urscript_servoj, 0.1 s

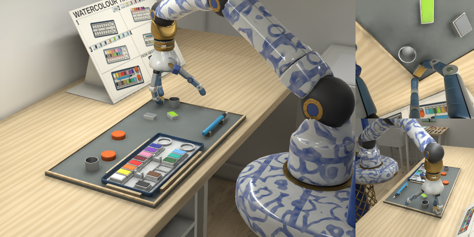R joints 19 53 -15 64 12 64 -53, 591 -267 31, -1 -1 -100, 94 34 -1, 100, tips 0 -112 126, 25 14 147, -30 17 147. Torso joints 527. Base. Camera -178 1164 716, 41 -81 -42, -89 -45 0
servoj([0.3305, 0.9280, -0.2540, 1.1203, 0.2143, 1.1189, -0.9237])
rq_move(75)
set_thumb([0.000, -0.112, 0.126])
set_index([0.025, 0.014, 0.147])
set_middle([-0.030, 0.017, 0.147])
set_torso([0.527])
set_base([0.000, 0.000, 0.0000])

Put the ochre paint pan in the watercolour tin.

servoj([0.3300, 0.9319, -0.2531, 1.1234, 0.2149, 1.1104, -0.9230])
rq_move(76)
set_index([0.024, 0.014, 0.147])
set_middle([-0.029, 0.017, 0.147])
